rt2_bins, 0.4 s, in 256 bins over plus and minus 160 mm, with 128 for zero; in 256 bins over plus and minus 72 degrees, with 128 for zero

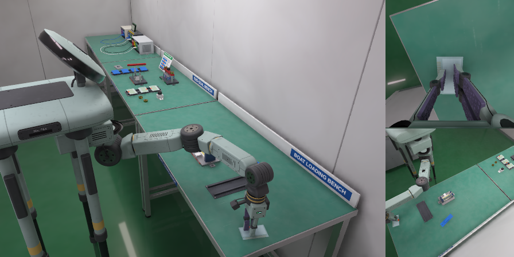R 553 -553 20, 0 0 -100, 37 93 0, 17. Base. Camera -41 -1114 870, 45 75 -49, 86 -51 1

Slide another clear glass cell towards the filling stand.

0 125 135 127 128 128 136 218 128 128 128
